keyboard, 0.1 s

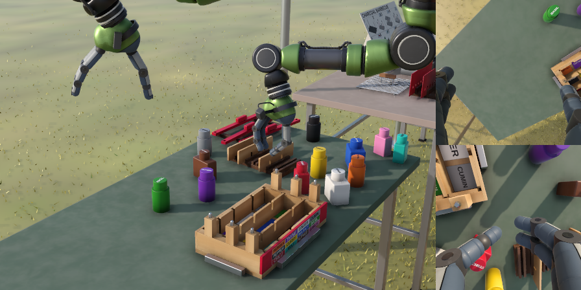R 128 607 1426, -21 97 9, -73 -22 65, 16, tips 0 -17 145, 12 16 146, -12 16 146. L -221 365 1170, -16 99 5, 97 15 19, 126, tips 0 75 145, 12 -74 147, -12 -74 147. Base. Camera 1529, 0 39 92, 100 1 0

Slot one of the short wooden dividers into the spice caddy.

R> w10 k2 e9 l1
